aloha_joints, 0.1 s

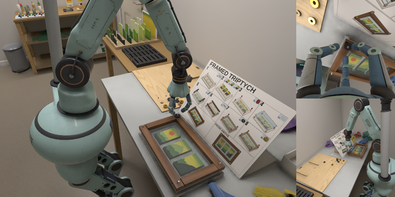R joints 21 20 125 6 27 69, 349 -140 892, 0 0 -100, -7 -100 0, 37, tips 0 -26 147, 23 13 147, -23 13 146. Torso joints 275. Base. Camera -69 -740 1478, 34 73 -59, 91 -42 -1
[0.361, 0.355, 2.184, 0.103, 0.475, 1.196, 0.26, 0.000, -0.026, 0.147, 0.023, 0.013, 0.147, -0.023, 0.013, 0.146, 0.275, 0.000, 0.000, 0.000]

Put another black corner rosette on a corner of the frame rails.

[0.277, 0.321, 2.227, 0.081, 0.462, 1.211, 0.27, 0.000, -0.027, 0.147, 0.024, 0.013, 0.147, -0.023, 0.013, 0.146, 0.275, 0.000, 0.000, 0.000]
